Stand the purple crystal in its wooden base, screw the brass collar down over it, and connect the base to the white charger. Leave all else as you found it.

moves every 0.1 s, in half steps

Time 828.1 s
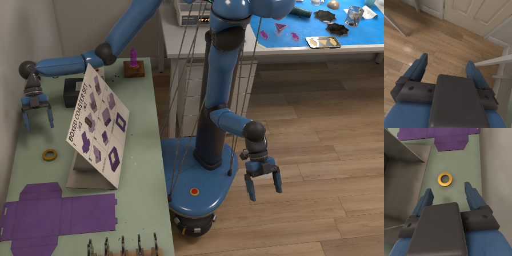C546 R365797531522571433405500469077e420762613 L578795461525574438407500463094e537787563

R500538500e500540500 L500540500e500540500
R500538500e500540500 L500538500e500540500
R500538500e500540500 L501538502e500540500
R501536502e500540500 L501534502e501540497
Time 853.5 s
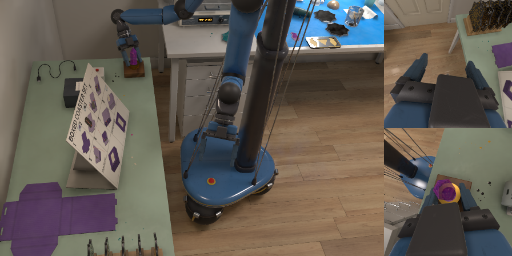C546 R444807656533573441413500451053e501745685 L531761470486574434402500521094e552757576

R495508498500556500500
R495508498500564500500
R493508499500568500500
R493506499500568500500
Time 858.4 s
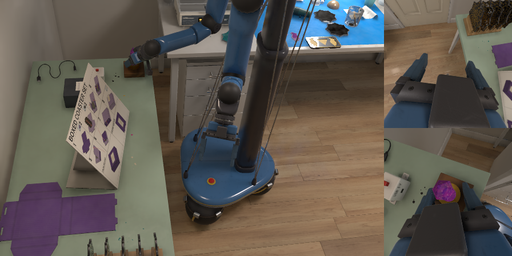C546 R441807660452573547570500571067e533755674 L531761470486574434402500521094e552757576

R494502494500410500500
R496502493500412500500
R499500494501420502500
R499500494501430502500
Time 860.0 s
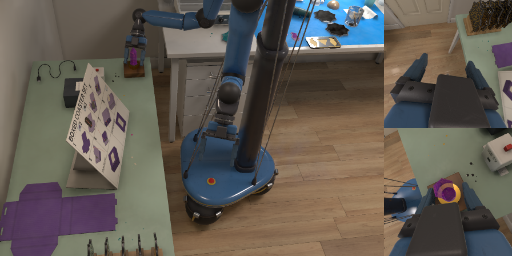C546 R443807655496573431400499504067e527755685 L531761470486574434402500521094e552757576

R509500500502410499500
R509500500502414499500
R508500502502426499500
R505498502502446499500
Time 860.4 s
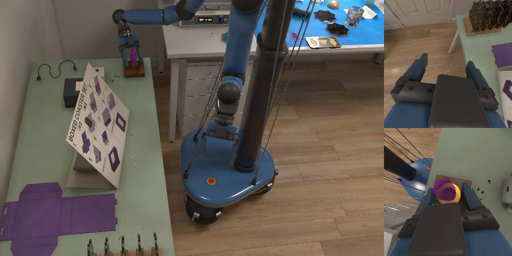C546 R445807656536573442415500447067e503746685 L530761470486574434402500521094e552757576

R503498501502468499460
R501498502501486502460
R503500501501496502460
R503500501500500500460
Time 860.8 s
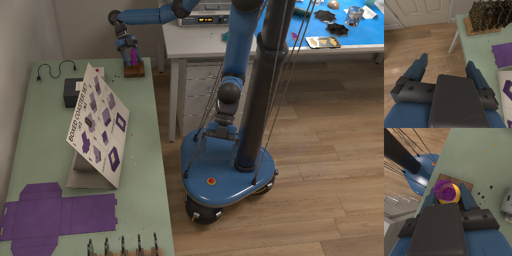C546 R445807656541573446421499439054e498743684 L531761470486574434402500521094e552757576

R500500500500500500490
R500500500500500500490
R500502500500504500490
R500504500500512500500
R499506498500526500500
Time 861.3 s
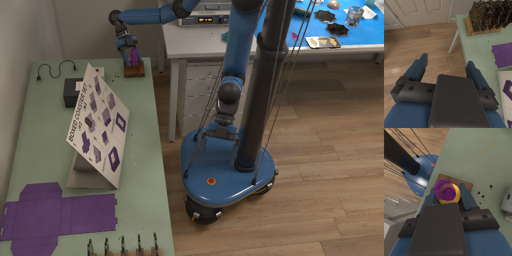C546 R445807656539573444419499442054e499744685 L531761469486574434402500521094e552757576

R496508497500544500500
R495508498500558500500
R495508498500564500500
R495508498502566499500
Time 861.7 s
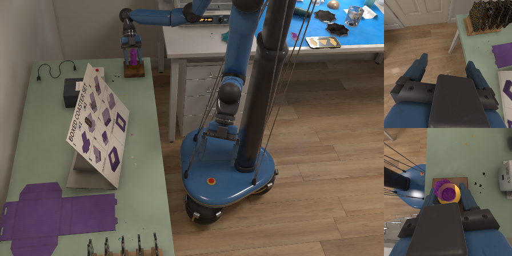C546 R444807655514573433402499478054e513751686 L531761470486574434402500521094e552757576

R493508499501568497500
R494508501499568498500
R494506501499568498500
R495506503501568497500
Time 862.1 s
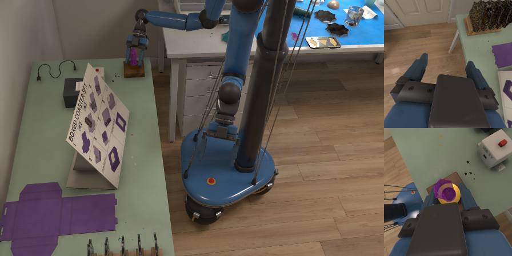C546 R442807655480573434404499529054e533756684 L531761469486574434402500521094e552757576

R495506503499568498500
R495506503499568498500
R496508505501568497500
R496508505501568497500
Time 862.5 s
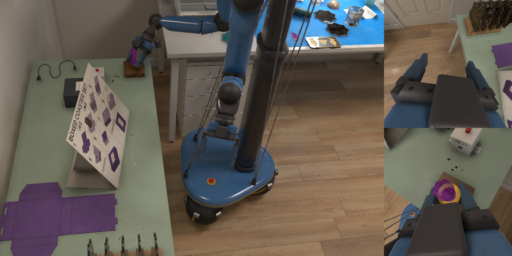C546 R441807656450573453431499573054e550757682 L531761470486574434402500521094e552757576

R498508505499566498500
R498508505499562498500
R498508505499558498500
R500508504497556499500
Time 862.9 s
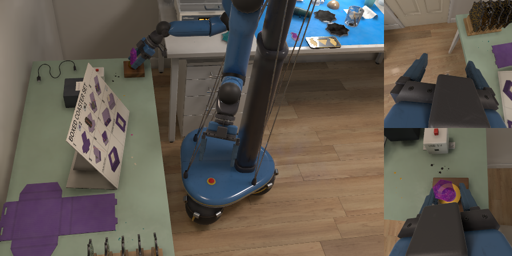C546 R440807657434573482473499596054e557756685 L531761469486574434402500521094e552757576

R500508504497556499500
R500508504496558497500
R501508506496562497500
R503508505497566499500
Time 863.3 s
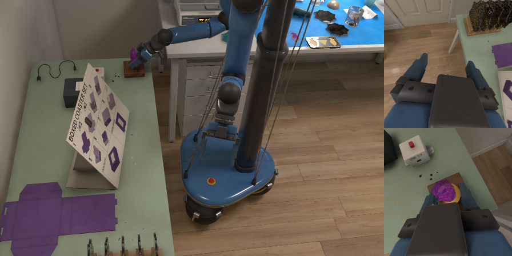C546 R440807659433573512517500599054e552756685 L531761470486574434402500521094e552757576

R503506505497568499500
R503506505497568499500
R503506505497568499500
R505508504497566499500
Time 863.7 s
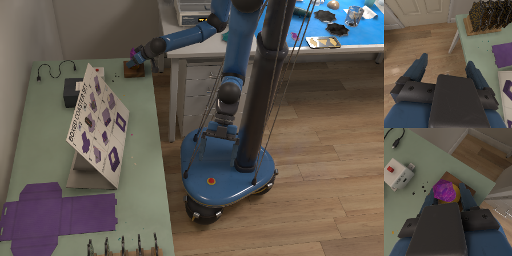C546 R441807660448573544564500577053e538756678 L531761470486574434402500521094e552757576

R505508504498566501500
R506508503498568501500
R506508503497568499500
R505508502497568499500
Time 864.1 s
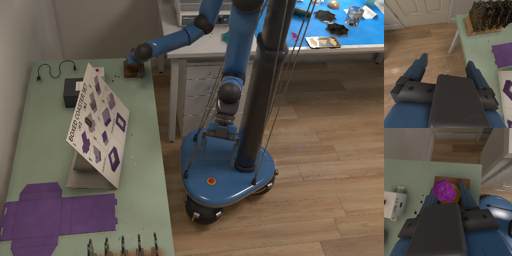C546 R442807661476573564594500535053e522752667 L531761470486574434402500521094e552757576

R505508502497566499500
R507506501497562499500
R504506500498552501500
R504506500498536501500
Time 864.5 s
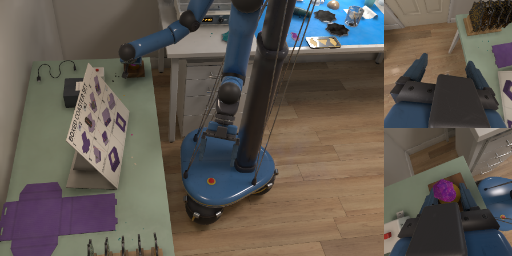C546 R443807661507573568600500490053e506745660 L531761470486574434402500521094e552757576

R502506499498520501500
R500504500
R500502500498502501514
R500500500
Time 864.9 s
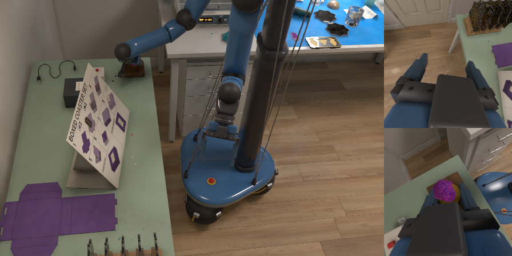C546 R444807661513573567598500481053e503743659 L531761470486574434402500521094e552757576

hold
hold
hold
R500498500
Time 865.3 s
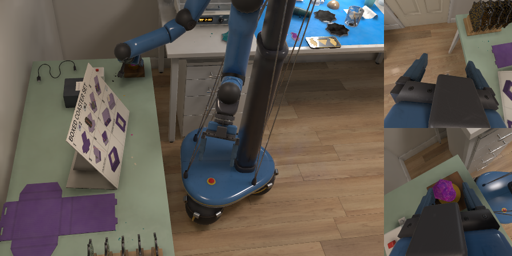C546 R444807661513573567598500481067e504743659 L531761470486574434402500521094e552757576

hold
hold
hold
R499500503500486500500
